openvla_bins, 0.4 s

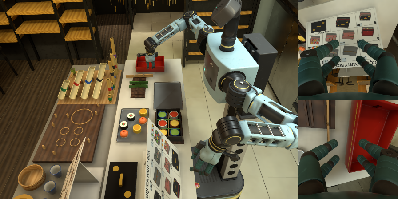R 3 -254 1751, -3 46 89, -12 -88 46, 39, tips 18 -27 131, 19 28 131, -19 27 131, -19 -27 131. L 177 235 879, -29 64 71, -24 67 -70, 34, tips 19 25 131, 19 -25 131, -19 -25 131, -19 25 131. Base. Camera 1898, -5 -73 -68

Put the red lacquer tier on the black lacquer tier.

128 130 142 130 137 135 88 128 128 128 128 128 128 128 128 128 128 128 128 128 128 128 128 128 128 77 128 128 128 128 128 128 128 128 128 128 128 128 128 128 128
